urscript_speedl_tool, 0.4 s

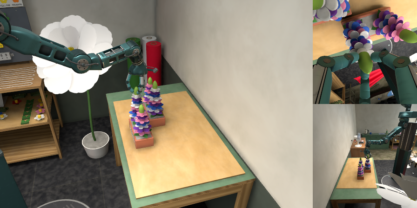R -115 703 1206, -12 97 -20, -48 -23 -85, 27, tips 0 -22 152, 19 11 152, -18 11 152. Base. Camera 1731, -1 55 84, 100 1 0

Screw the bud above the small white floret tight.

speedl(in_tool([-0.002, 0.000, 0.002, -0.01, 0.48, -1.95]), a=5)
rq_move(201)
set_thumb([0.000, -0.004, -0.002])
set_index([0.006, 0.002, -0.002])
set_middle([-0.008, 0.003, -0.001])
set_base([0.000, 0.000, 0.000])
